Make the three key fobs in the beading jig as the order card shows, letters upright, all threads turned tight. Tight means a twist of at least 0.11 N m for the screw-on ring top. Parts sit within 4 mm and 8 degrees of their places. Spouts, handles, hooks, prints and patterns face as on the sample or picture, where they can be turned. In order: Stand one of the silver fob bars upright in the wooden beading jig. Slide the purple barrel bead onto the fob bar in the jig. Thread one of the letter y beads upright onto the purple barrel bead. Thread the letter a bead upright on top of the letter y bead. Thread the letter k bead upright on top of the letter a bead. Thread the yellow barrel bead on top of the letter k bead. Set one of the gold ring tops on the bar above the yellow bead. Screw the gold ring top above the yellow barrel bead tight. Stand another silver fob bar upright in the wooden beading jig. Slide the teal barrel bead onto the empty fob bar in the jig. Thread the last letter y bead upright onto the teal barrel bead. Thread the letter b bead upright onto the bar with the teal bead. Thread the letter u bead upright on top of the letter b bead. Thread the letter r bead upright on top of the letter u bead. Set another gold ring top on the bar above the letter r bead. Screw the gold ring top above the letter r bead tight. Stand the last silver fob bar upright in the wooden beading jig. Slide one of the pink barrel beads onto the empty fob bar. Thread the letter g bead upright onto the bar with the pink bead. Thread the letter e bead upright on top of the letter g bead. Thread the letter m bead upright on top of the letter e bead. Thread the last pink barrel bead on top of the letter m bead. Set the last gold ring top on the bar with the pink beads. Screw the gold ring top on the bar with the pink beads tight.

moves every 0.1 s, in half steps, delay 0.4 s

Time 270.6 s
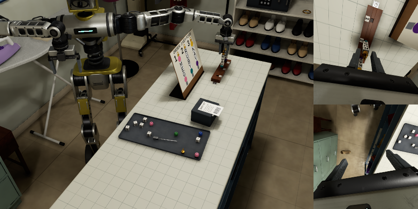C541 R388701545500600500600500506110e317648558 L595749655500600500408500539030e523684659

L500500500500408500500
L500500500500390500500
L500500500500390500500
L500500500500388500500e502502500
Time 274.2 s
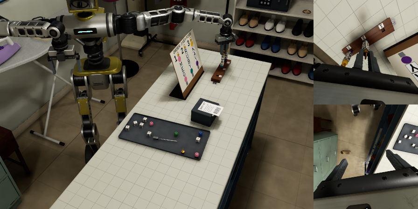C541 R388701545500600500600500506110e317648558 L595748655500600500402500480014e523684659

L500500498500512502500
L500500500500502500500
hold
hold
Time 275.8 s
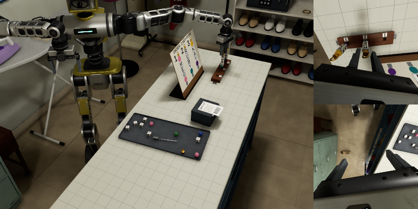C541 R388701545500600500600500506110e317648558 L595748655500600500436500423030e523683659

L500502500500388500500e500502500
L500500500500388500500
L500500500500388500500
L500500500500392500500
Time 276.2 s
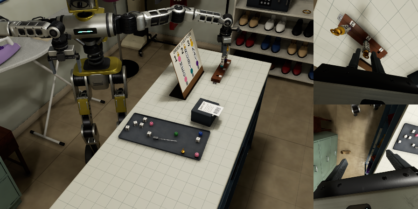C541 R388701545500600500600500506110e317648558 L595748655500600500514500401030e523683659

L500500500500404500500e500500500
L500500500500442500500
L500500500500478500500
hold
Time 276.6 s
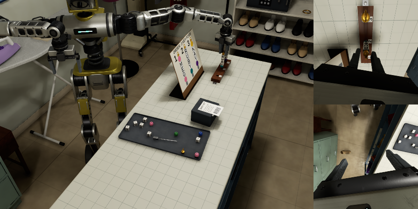C541 R388701545500600500600500506110e317648558 L595748655500600500583500444030e523682659

L500500500500502500479
hold
hold
hold
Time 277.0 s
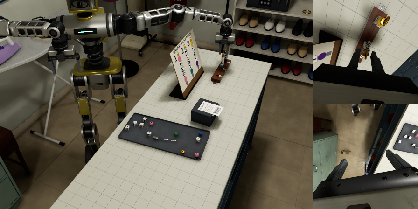C541 R388701545500600500600500506110e317648558 L595748655500600500597500477030e523682659

L500500500500506500500
L500500500500546500500
L500500500500588500500
L500500500500608500500
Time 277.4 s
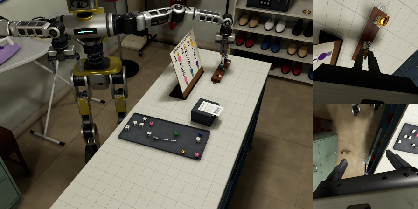C541 R388701545500600500600500506110e317648558 L595748655500600500597500476014e523682659

L500500500500612500500
L500500500500612500500e500506500
L500500500500612500500
L500500500500612500500
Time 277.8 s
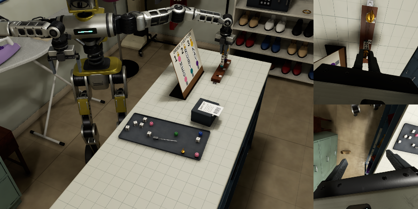C541 R388701545500600500600500506110e317648558 L595748655500600500578500437014e523682659

L498500500500612500500
L498500500500612500500e499506504
L500500500500612500500
L500500500500612500500
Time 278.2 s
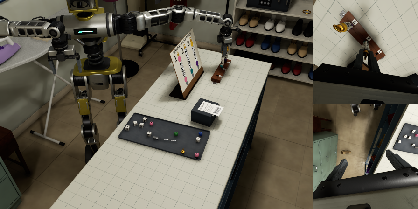C541 R388701545500600500600500506110e317648558 L595748655500600500506500400014e523683659

L500500500500614500500
L500500500500614500500
L500500500500612500500
L500500500500606500500e500506500
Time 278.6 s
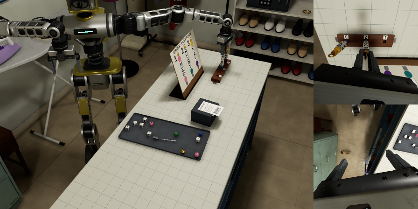C541 R388701545500600500600500506110e317649558 L595748655500600500430500429014e523683659

L500500500500596502516
L500500498500560502500
hold
hold
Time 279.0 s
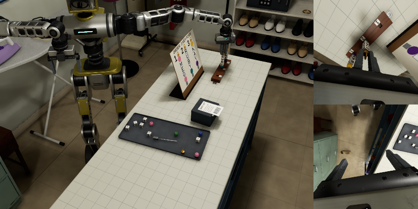C541 R388701545500600500600500506110e317649558 L595748655501600500400501505014e523683659

hold
hold
L500500500500454500500
L500500500500408500500
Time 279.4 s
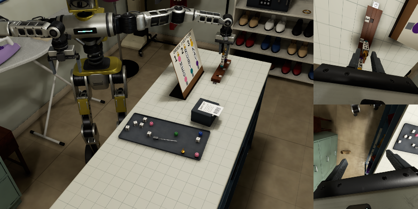C541 R388701545500600500600500506110e317648558 L595748655500600500408500539030e523684659

L500500502500390500500
L500500502500388500500e497504504
L500500500500388500500
L500500498500388500500
L500500500502388500500
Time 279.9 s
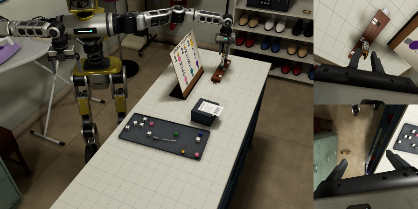C541 R388701545500600500600500506110e317648558 L595748655500600500400500497030e523683659

L500500500500388500500
L500500500500388500500e498504502
L500500502500386500500
L500500500500386500500
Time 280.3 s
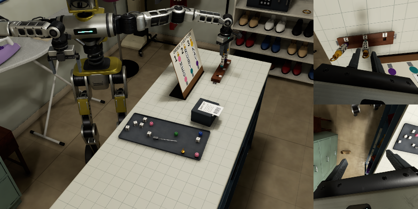C541 R388701545500600500600500506110e317648558 L595748655500600500435500424030e523683659

L500500500500388500500
L500500500500388500500
L500500500500390500500
L500500500500396500500
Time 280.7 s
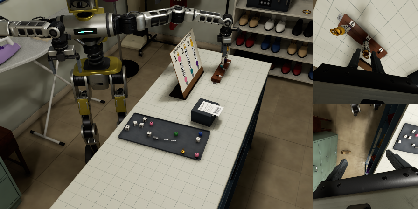C541 R388701545500600500600500506110e317648558 L595748655500600500514500401030e523683659

L500500500500408500500e498502502
L500500500500444500500
hold
hold
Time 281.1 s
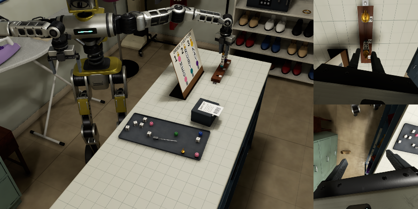C541 R388701545500600500600500506110e317648558 L595748655500600500582500443030e523682659

L500500500500500500479
hold
hold
hold
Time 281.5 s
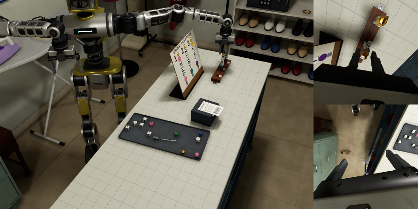C541 R388701545500600500600500506110e317648558 L595748655500600500597500474030e523682659

L500500500500508500500
L500500500500546500500
L500500500500588500500
L500500500500608500500
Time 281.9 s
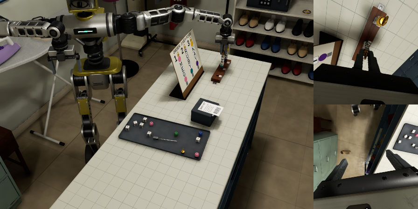C541 R388701545500600500600500506110e317648558 L595748655500600500597500474014e523682659

L500500500500612500500
L500500500500612500500
L500500500500612500500e500508500
L498500500500612500500
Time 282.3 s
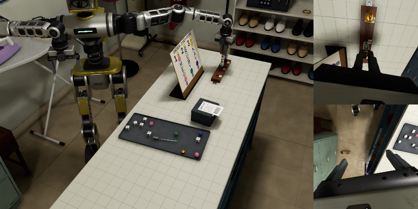C541 R388701545500600500600500506110e317648558 L595748655500600500576500435014e523682659

L498500500500612500500
L500500500500614500500
L500500500500614500500
L500498500500612500500
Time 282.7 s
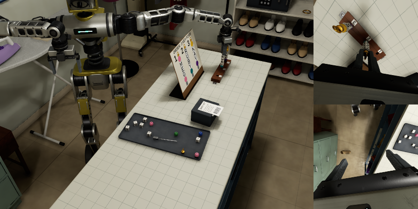C541 R388701545500600500600500506110e317648558 L595748655500600500503500400014e523683659

L500498500500612500500e502506500
L500500500500612500500
L500500500500610500500
L500500500500604500500
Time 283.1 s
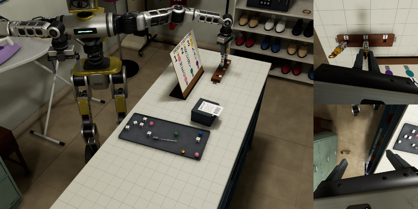C541 R388701545500600500600500506110e317648558 L595748655500600500427500431014e523683659

L500500500500592500516
L498500500500556500500
L498500500500520500500
hold
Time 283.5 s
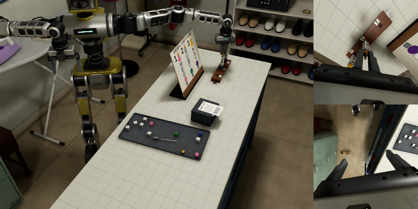C541 R388701545500600500600500506110e317648558 L595748655500600500400500506014e523684659

hold
hold
L500498500500454502500
L500498498500406502500e501506494
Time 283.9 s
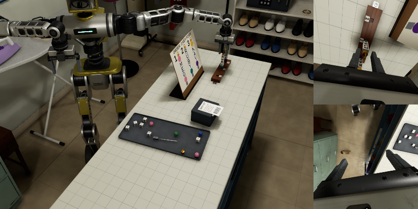C541 R388701545500600500600500506110e317648558 L594748655501600500408500540030e523683660

L502498498500388500500
L500498500500388498500
L500496502500388500500
L500496502500388500500
L500498500500388500500
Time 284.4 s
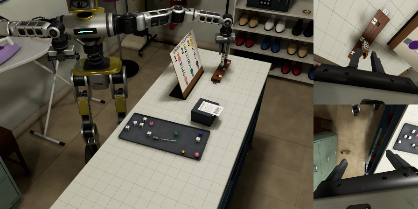C541 R388701545500600500600500506110e317648558 L595748655500600500400500496030e523684659

L500498500500388500500e502504500
L500498500500388500500
L500498500500388500500
L500498500500388500500
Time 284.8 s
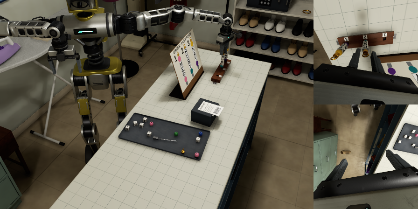C541 R388701545500600500600500506110e317648558 L595747655500600500436500423030e523683659

L500498500500388500500
L500498500500388500500
L500496500500390500500
L500496500500398500500e498502502
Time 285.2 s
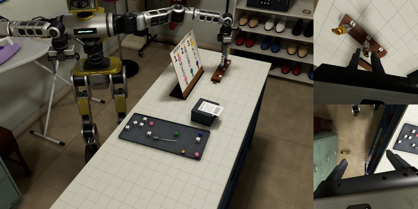C541 R388701545500600500600500506110e317648558 L595747655500600500514500401030e523682659

L500498500500412500500
L500500500500446500500
hold
hold
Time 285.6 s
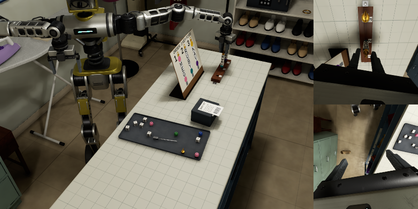C541 R388701545500600500600500506110e317648558 L595746655500600500582500443030e523681659

hold
L500500500500500500470
hold
hold
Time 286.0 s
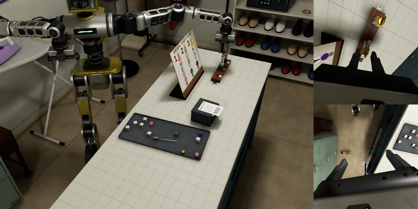C541 R388701545500600500600500506110e317648558 L595746655500600500596500472030e523681659

hold
L500500500500526500500
L500500500500568500500
L500500500500598500500
L500500500500608500500
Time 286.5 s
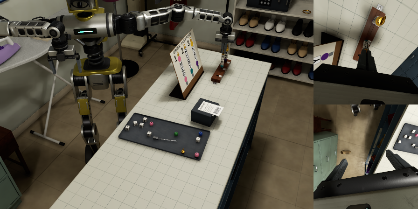C541 R388701545500600500600500506110e317648558 L595746655500600500596500472003e523681659

L500500500500610500500
L500500500500610500500e500506500
L500500500500610500500
L498500500500610500500
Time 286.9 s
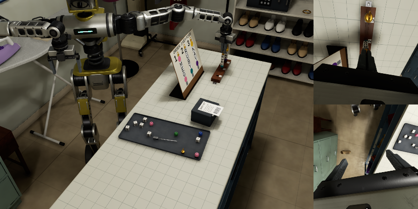C541 R388701545500600500600500506110e317648558 L595746655500600500576500435003e523681659

L498500500500610500500
L500500500500610500500
L500500500500610502500e501510494
L500500500502610500500
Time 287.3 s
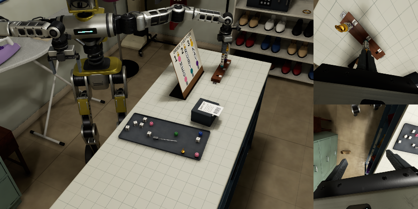C541 R388701545500600500600500506110e317648558 L595746655500600500504500400003e523682659

L500500500502610500500
L500500500500610500500
L500500500500610500500
L498498500500610500500
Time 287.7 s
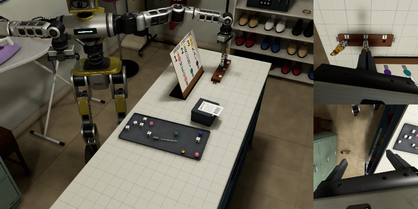C541 R388701545500600500600500506110e317648558 L595746655500600500429500429003e523682659

L498498500500598500500
L500500500500576500500
L500500500500548500500
L500500500500522500500
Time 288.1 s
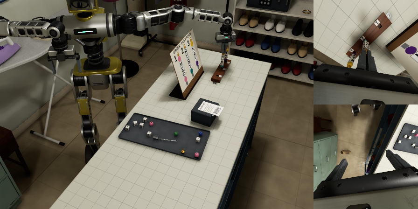C541 R388701545500600500600500506110e317648558 L595746655500600500400500503003e523682659

hold
hold
L500500500500508500500
L500498500500516500500
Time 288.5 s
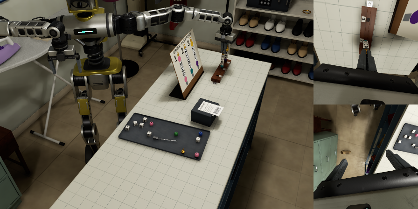C541 R388701545500600500600500506110e317648558 L595746655500600500418500557003e523682660

L500498500500512500500
hold
hold
hold
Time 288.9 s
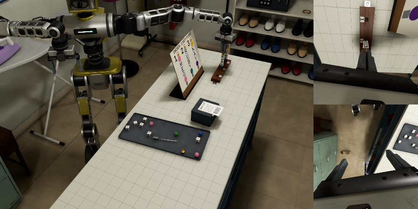C541 R388701545500600500600500506110e317648558 L595746655500600500421500561003e523682660

hold
L500500500500518500500e502506498
L500500500500532500500
L500500500500524500500
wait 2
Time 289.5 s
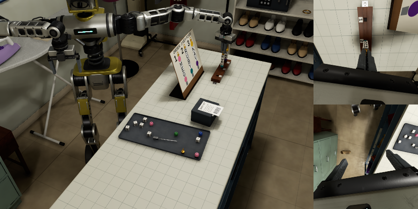C541 R388701545500600500600500506110e317648558 L595746655500600500424500565003e523682660

L500500500500518500500
L500500500500532500500
L500500500500524500500
hold
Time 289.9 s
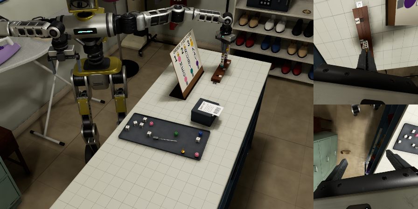C541 R388701545500600500600500506110e317648558 L595746655500600500435500576003e523683660

hold
L500500500500500500527
hold
hold
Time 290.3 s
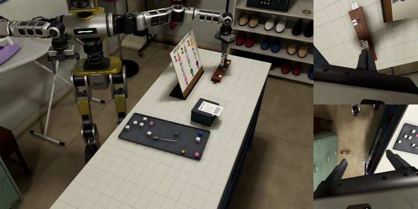C541 R388701545500600500600500506110e317648558 L595746655500600500448500585003e523683660

hold
hold
L500498500
L500496500
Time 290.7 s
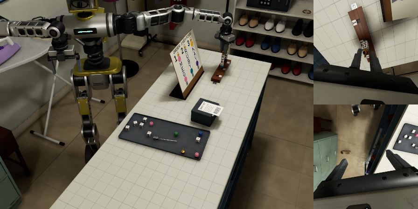C541 R388701545500600500600500506110e317648558 L595746655500600500448500585030e523683660

hold
hold
hold
L500500500500454500500
L500500500500406500500e498504502
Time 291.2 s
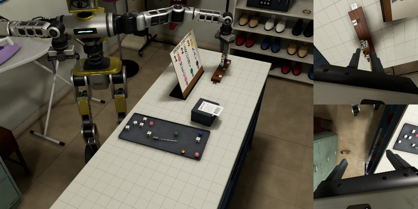C541 R388701545500600500600500506110e317648558 L595746655500600500448500585030e523683660

L500500500500390500500
L500500500500388500500
L500500500500388500500
L500500498500388500500
L500500500500388500500
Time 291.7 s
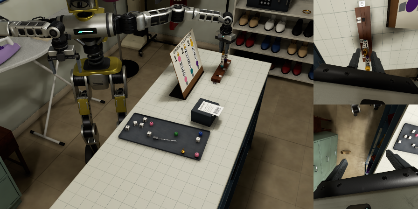C541 R388701545500600500600500506110e317648558 L595746655500600500423500563030e523683660

L500502500500388500500e502504498
L500502500500388500500
L500500500500388500500
L500500500500388500500
